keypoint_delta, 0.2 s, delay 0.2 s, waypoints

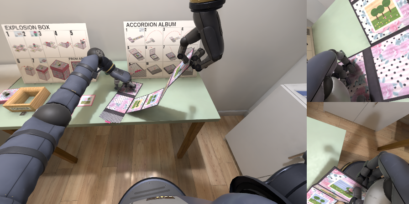R 92 189 288, -42 89 14, 85 45 -28, 0, tips 18 35 106, 20 47 107, 6 45 62, -10 43 56, -22 42 51. L -155 471 482, 0 100 1, -100 0 9, 28, tips 16 -17 106, 16 -77 108, 6 -44 74, -10 -40 67, -22 -39 60. Head -10 50. Camera 469, 0 76 65, 100 0 0

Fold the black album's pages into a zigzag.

R559564472485490504483493504t501503498i501493496m500500501r500500500l501499501 L495507489494500499503500498t501501500i499499502m500500498l500500500 E503500
